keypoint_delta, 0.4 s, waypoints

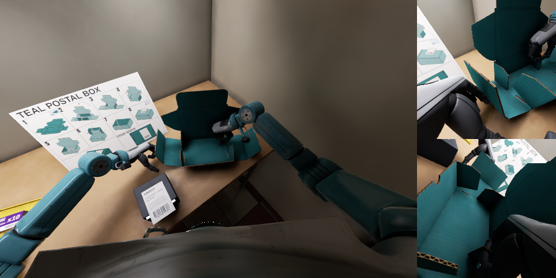R 58 534 387, 6 100 5, -95 4 30, 0, tips 18 36 105, 20 50 106, 7 45 62. L -211 538 281, 57 82 -5, -9 0 -100, 46, tips 14 -2 125, 18 -83 128, 6 -44 74. Base. Head -6 54. Camera 1415, 0 81 59, 100 0 0

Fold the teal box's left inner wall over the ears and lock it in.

R501513499501500497501500497t503521487i504482486m500500501 L512485488503505518493497527t500500500i501500500m500500500 B500500500
